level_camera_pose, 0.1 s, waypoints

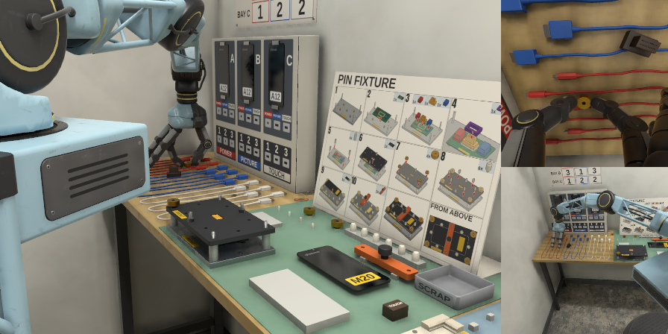R -191 328 1454, -3 100 8, -92 0 -40, 20, tips 0 -24 176, 30 121 160, 0 20 177, -30 121 161. Base. Camera 350, 0 23 97, 100 0 0
R452582613497600508408500460020t500500500i500500500m500500500r500500500 B500500500

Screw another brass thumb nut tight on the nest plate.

R452580613496600508408499460005t500509498i500487509m500491497r500488509
